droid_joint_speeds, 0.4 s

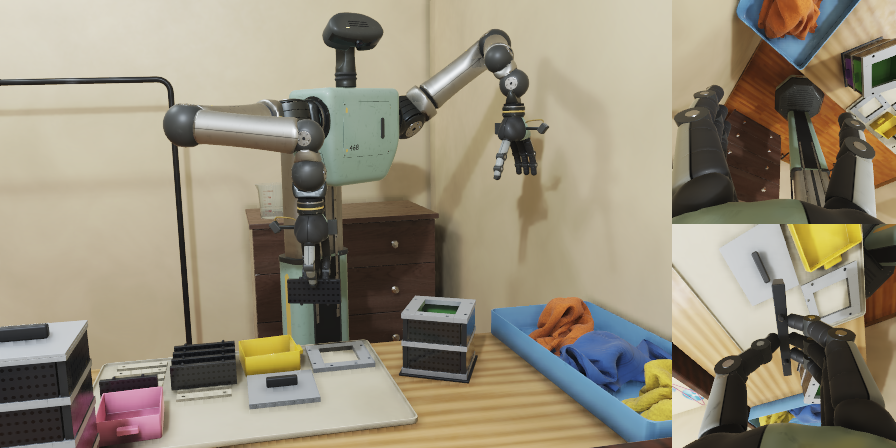R joints 101 86 -108 124 -83 -2 1, 361 -424 255, -1 3 -100, -60 80 3, 6, tips 0 -12 144, 23 11 146, 0 12 146, -23 12 146. L joints 138 36 -126 114 -71 32 -108, 482 202 445, 0 0 -100, 0 -100 0, 126, tips 0 76 145, 23 -74 147, 0 -74 147, -23 -74 147. Torso joints 842. Base. Camera 1373 -1315 607, -71 68 -17, 69 72 -3

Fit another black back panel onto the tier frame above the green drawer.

[0.23, -0.42, -0.20, -0.04, 0.08, 0.12, 0.46, 1.00, 0.000, 0.000, 0.000, 0.000, 0.000, 0.000, 0.000, 0.000, 0.000, 0.000, 0.000, 0.000, 0.01, 0.00, 0.00, -0.02, -0.01, 0.02, -0.02, 0.00, 0.000, 0.000, 0.000, 0.000, 0.000, 0.000, 0.000, 0.000, 0.000, 0.000, 0.000, 0.000, -0.009, 0.000, 0.000, 0.000]
